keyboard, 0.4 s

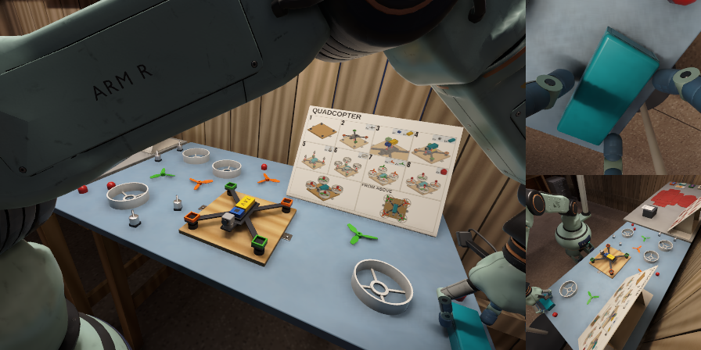R 372 376 237, 1 100 0, 90 -1 -43, 72, tips 0 -44 147, 38 22 147, -38 22 147. Base. Camera 406, 3 45 90, 100 -7 0

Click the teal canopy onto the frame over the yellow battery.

> f2 w1
